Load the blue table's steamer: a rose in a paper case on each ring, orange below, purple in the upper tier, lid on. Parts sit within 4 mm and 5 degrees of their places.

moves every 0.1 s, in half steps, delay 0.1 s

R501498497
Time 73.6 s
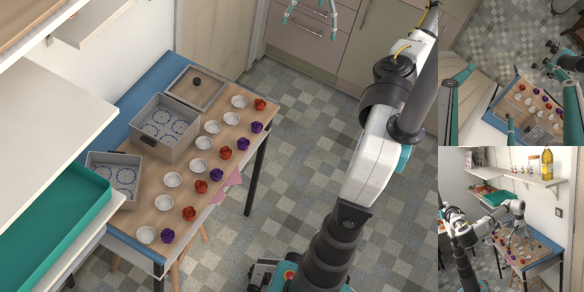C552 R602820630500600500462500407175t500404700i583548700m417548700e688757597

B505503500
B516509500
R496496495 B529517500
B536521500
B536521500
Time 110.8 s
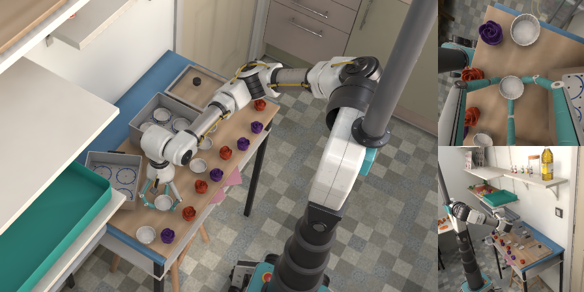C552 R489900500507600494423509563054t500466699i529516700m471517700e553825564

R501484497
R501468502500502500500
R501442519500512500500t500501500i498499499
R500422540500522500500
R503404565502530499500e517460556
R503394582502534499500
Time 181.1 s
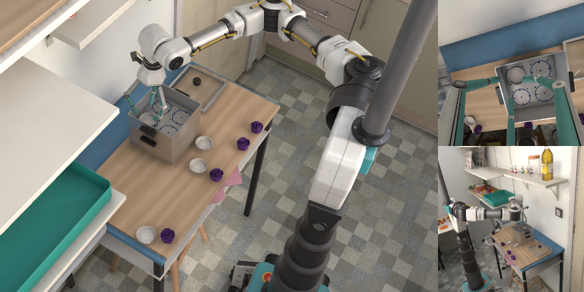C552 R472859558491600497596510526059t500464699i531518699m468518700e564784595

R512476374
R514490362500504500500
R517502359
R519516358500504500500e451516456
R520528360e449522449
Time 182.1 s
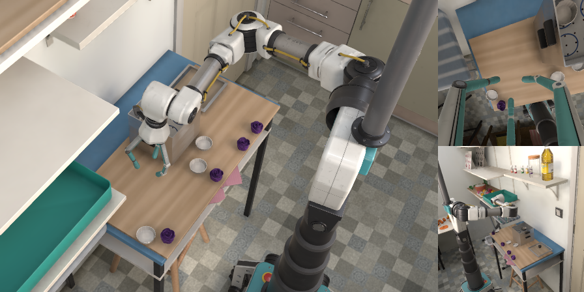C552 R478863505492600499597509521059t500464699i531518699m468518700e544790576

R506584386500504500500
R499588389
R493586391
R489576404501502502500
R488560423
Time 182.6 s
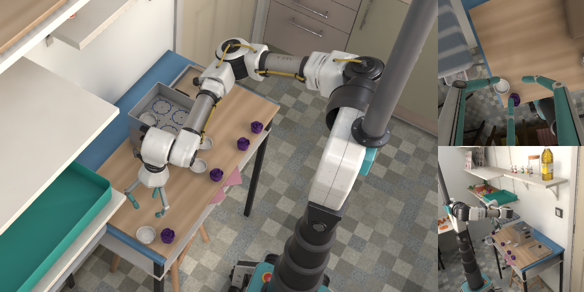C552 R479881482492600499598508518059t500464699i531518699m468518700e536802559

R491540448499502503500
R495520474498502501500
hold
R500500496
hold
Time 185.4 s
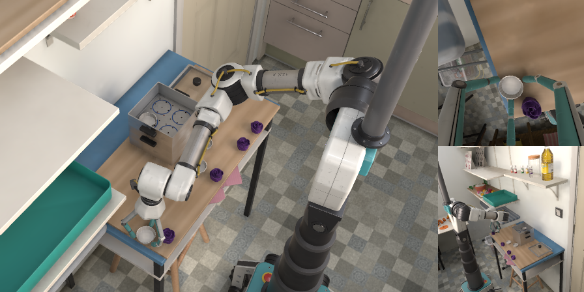C552 R477900472491600498598509517058t500465699i531518699m470518700e535812547

R499498498i498499500m502499499
Rt500501500i498499500m502499500
R501490497
R501480497t500502500i499499500
R501462508500506500500i499499500m502499500
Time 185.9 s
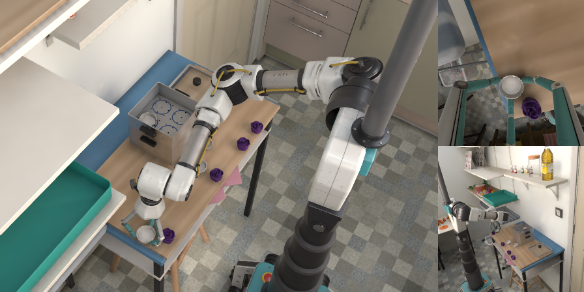C552 R477900472491600498598509517053t500467699i529517699m472516700e535812547

R501446525500518500500
R502432551500530500500i498499500
R505422575502538499500
R508418593502544499500i499499500m501499500
R507416602500546500500
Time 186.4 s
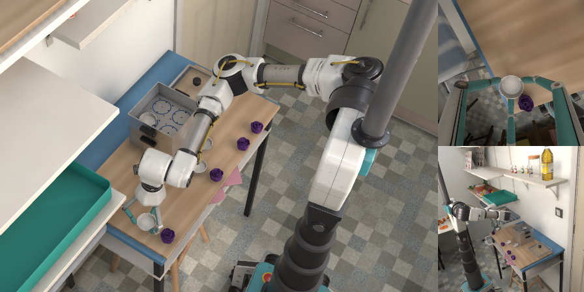C552 R477889479491600500600509503052t500468700i528517700m473516700e536808554

R505416605500546500500
R505416605500546500500
R507418604501548497500
R507418604501548497500
R506422607501548497500
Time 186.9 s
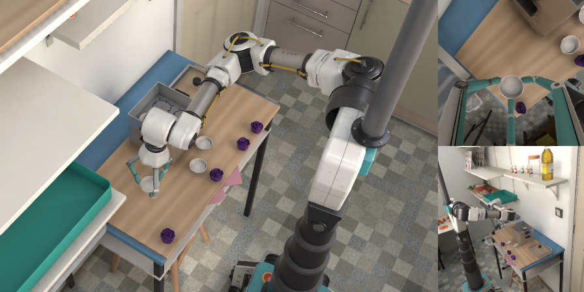C552 R478871504492600502594509467052t500468700i528517700m473516700e545799573

R505424609502546499500e541456564
R507438609502546499500
R507458609502544499500
R508478612502542499500
R507492619500544500500
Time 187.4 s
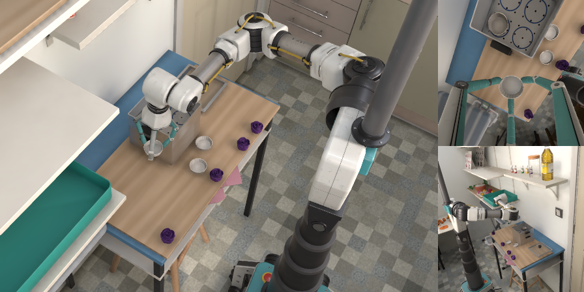C552 R480859525493600505580509440052t500468700i528517700m473516700e552793583

R507500626500546500500
R506506630502546499500
R506506630502546499500
R507506632502546499500m501500500
R508504629500546500500
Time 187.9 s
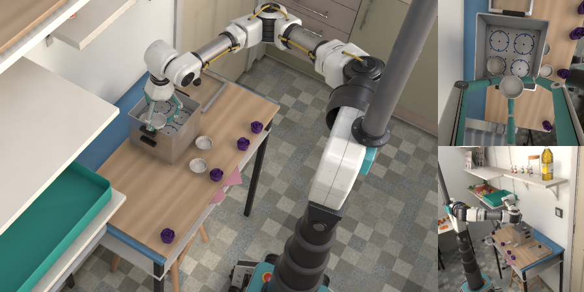C552 R481859551495600507556508418052t500468700i528517700m473516700e563792593

R508504628501546502500
R508504610503542501500e536490523
R505504586503532501500
R504500556502522499500
R502500529
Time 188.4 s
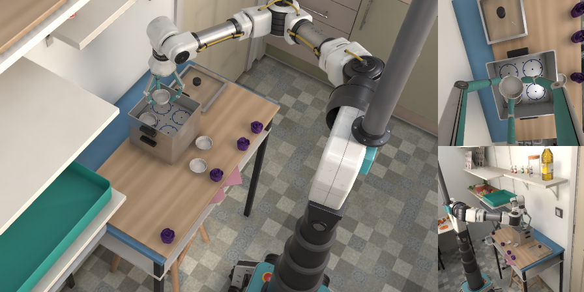C552 R482860577498600508529509405052t500468700i528517700m473516700e572791598

hold
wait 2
R501496497
hold
hold
Ri499500500
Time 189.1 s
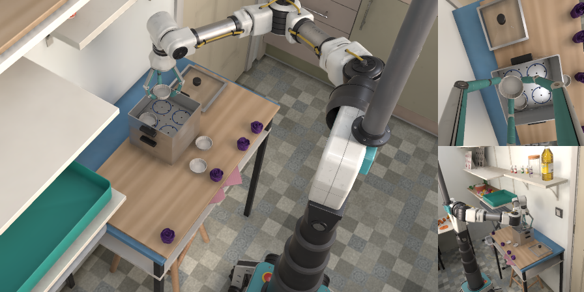C552 R482860581498600509524509403052t500468700i528517700m473516700e572790598

hold
Rm501499500
R500496496
hold
Rm501499499
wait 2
R501510497
R501526497i499499499
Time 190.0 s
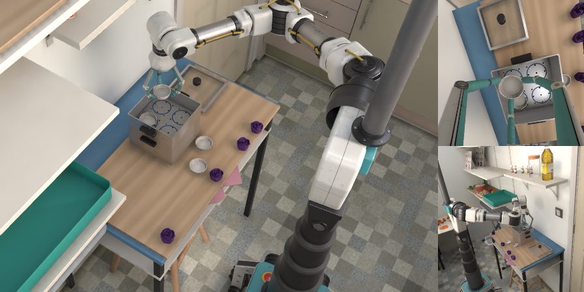C552 R482860581498600509524509403052t500468700i528517700m473516699e572790598

R503550497
R503564497
R503564497
R501554497
R500540496i498499500
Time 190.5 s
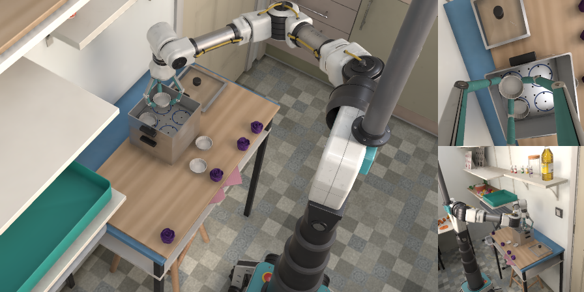C552 R482871581499600509524509403052t500468700i528517699m473516699e572795597

R500526496m502499500
R503514497
R501506497i499499500
Rm501500500
R501498497
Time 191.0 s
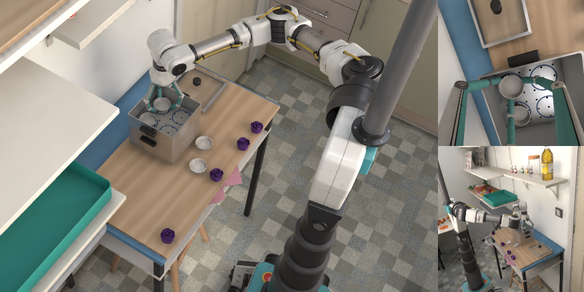C552 R482876580498600509524509403052t500468700i528517699m473516700e573797597

hold
Ri499499500
hold
Rt500499500i499500500m500499500
Ri501501500m499500500
Rt500498500i502501500m498501500
Rt500497500i503501500m498502500
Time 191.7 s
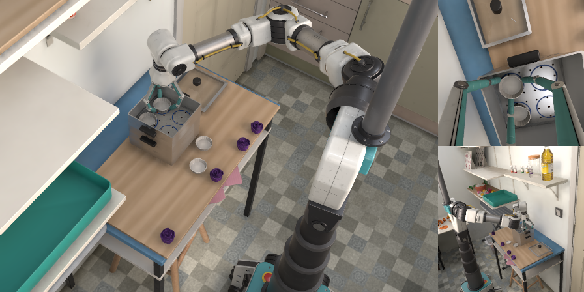C552 R482876580498600509524509403053t500467700i529517700m472516700e573797597

Ri502501500m497502500
hold
hold
R501490497
R502476495
R504456494
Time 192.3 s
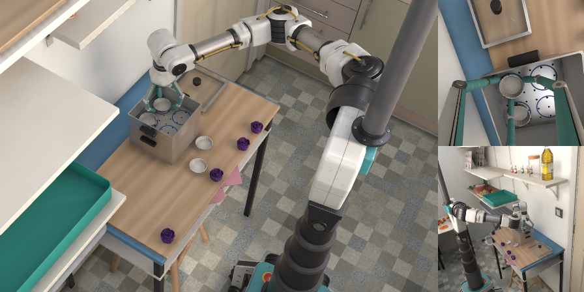C552 R482876580498600509524509403059t500464700i531518699m469518700e573797597

R508434493500502500500
R526422484500504500500
R553418471500506500500
R584426456500508500500e558470534
R605434443500508500500e567472535
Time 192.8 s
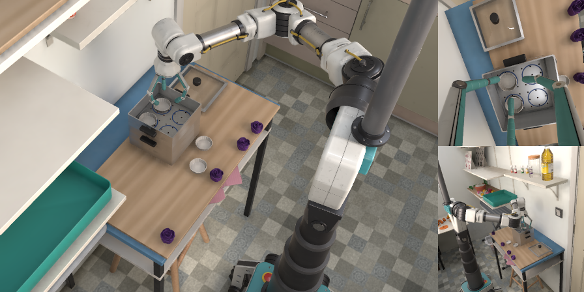C552 R490861577498600509521509403059t500464700i531518699m469518700e578792601

R617448436500508500500
R624462432499508498500
R622482432499510498500
R611500439
R592522448499508498500
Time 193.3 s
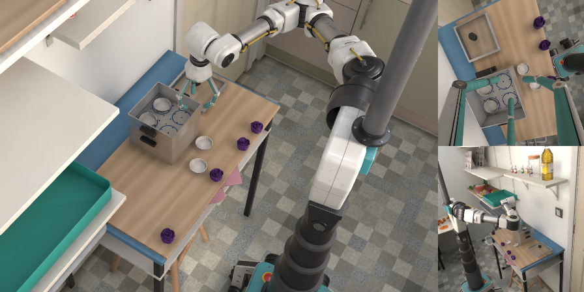C552 R512854565498600509515509402059t500464700i531518699m469518700e589789606

R571546460499506498500
R545574472499508498500
R522600485497508499500
R500618496497508499500
R487628505500508500500e501546487
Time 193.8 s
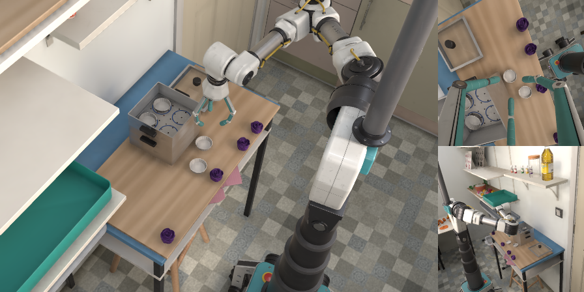C552 R523868559499600509510509401059t500464700i531518699m469518700e597794606

R480618510500508500500
R480594510501506502500
R485562506501504502500
R493532503
hold
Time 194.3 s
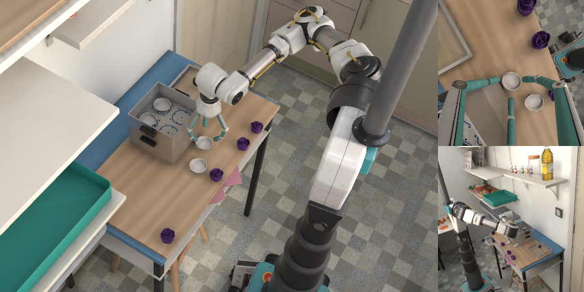C552 R520889561500600508505508400059t500464700i531518699m469518700e596802603

hold
R501498497
hold
R501500497t500497500i502501500m497501500
R501510497i503501500
R500526496
R500540496m499501500
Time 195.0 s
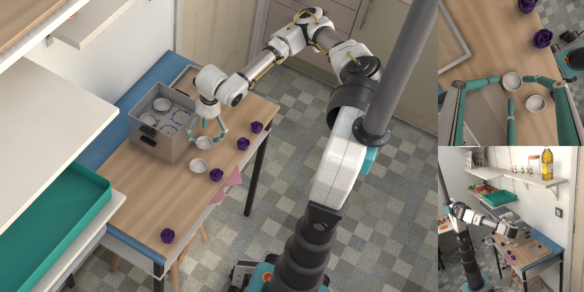C552 R519890561499600509505509401063t500462700i532519699m467519700e596803603

R501548497
R501544497
R501534497
R501520497
hold
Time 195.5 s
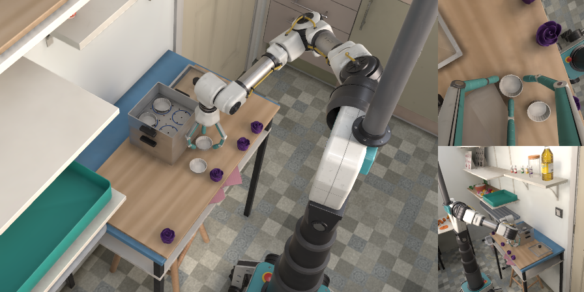C552 R519899561500600508505508401065t500461700i534519699m466519700e596807601

hold
hold
Rt500503500i497499500m502499500
Rt500505500i496498500m504497500
Rt500505500i496498500
Rt500501500i499500500m501500500
